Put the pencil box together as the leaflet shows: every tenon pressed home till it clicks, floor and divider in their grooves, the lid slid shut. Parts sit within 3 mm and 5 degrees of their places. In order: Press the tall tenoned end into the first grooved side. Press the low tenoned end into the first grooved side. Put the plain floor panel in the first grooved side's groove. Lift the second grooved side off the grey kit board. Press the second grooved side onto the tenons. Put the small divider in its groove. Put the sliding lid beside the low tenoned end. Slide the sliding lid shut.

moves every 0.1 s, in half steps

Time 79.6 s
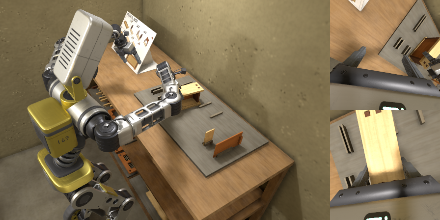C541 R531729549543588522545500411080e518678466 L463705589538591515582473450099e375679574

R495532497
R493534496
R490534494
R488534493
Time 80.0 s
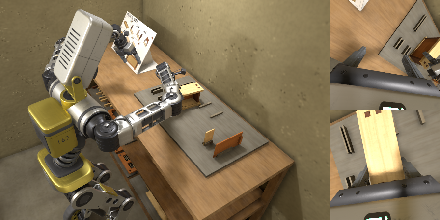C541 R531729549543587523545501411080e518678465 L463705589538591514583473450099e375679574

hold
R490530494
hold
hold
R493524496
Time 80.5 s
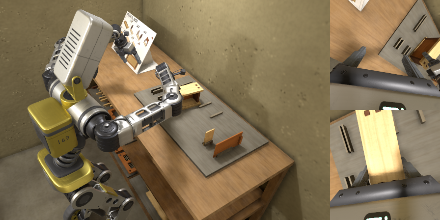C541 R531730549543587523545501411079e519678465 L463705589538591514583473450099e375679574

R497518498
R498510499
R498502499
R500494500
